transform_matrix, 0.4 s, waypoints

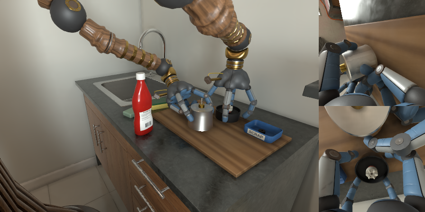R 771 -280 42, 0 0 -100, 91 42 0, 111, tips 0 -66 179, 65 0 179, 0 65 179, -65 0 179. L 640 -217 21, -7 -78 -62, -67 50 -55, 13, tips 0 -37 112, 71 2 179, -2 -70 179, 22 0 131. Base. Camera 140 -651 365, 55 73 -40, 80 -61 -2
right matrix: -0.423 0.906 0.001 0.771 0.906 0.423 0.002 -0.280 0.001 0.002 -1.000 0.042; gripper: 0.111; thumb: 0.000 -0.066 0.179; index: 0.065 0.000 0.179; middle: 0.000 0.065 0.179; ring: -0.065 0.000 0.179
left matrix: -0.743 -0.666 -0.066 0.640 -0.377 0.498 -0.781 -0.217 0.553 -0.555 -0.622 0.021; gripper: 0.013; thumb: 0.000 -0.037 0.112; index: 0.071 0.002 0.179; middle: -0.002 -0.070 0.179; ring: 0.022 0.000 0.131
base: 0.000 0.000 0.000

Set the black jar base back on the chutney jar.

right matrix: -0.419 0.908 0.000 0.771 0.908 0.419 -0.001 -0.280 -0.001 -0.001 -1.000 0.041; gripper: 0.099; thumb: 0.000 -0.057 0.179; index: 0.056 0.000 0.179; middle: 0.000 0.056 0.179; ring: -0.057 0.000 0.179
left matrix: -0.742 -0.667 -0.067 0.640 -0.381 0.502 -0.777 -0.216 0.552 -0.551 -0.626 0.019; gripper: 0.001; thumb: 0.000 -0.034 0.122; index: 0.052 -0.009 0.176; middle: 0.008 -0.051 0.176; ring: 0.027 0.000 0.118
